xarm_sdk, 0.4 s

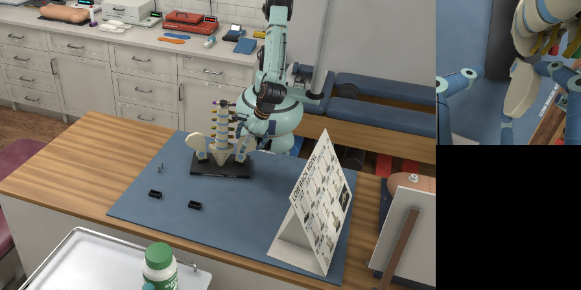R 473 40 148, 0 -30 -95, -100 4 -2, 77, tips 0 -44 146, 43 21 146, -43 21 147. Base. Camera 1752 383 1054, -77 -28 -57, -36 93 3
arm.set_servo_cartesian([473.4, 39.8, 147.9, -179.1, -17.4, -92.5])
arm.set_gripper_position(459)
arm.move_thumb(0.0, -43.5, 146.0)
arm.move_index(43.1, 21.3, 146.5)
arm.move_middle(-42.6, 21.1, 146.7)
base.move(0.0, 0.0, 0.0)

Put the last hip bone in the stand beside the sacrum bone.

arm.set_servo_cartesian([474.0, 39.3, 149.8, -178.5, -15.4, -92.6])
arm.set_gripper_position(372)
arm.move_thumb(0.0, -43.5, 145.8)
arm.move_index(34.7, 19.8, 145.6)
arm.move_middle(-34.8, 19.7, 146.1)
